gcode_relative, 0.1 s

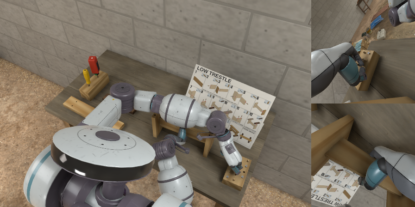R 676 20 98, 98 8 16, 16 2 -99, 25, tips 22 29 150, 30 81 151, 7 66 151. L 586 -266 48, 16 -22 -96, 58 81 -8, 0, tips 24 -45 133, 27 -70 135, 9 -54 84. Base. Camera -73 -300 1222, 53 36 -77, 51 -86 -4

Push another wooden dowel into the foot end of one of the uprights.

T1 G91 G1 X0.0 Y0.0 Z0.0 A0.0 B0.0 C0.0 S9.9
T2 G91 G1 X0.0 Y0.0 Z6.0
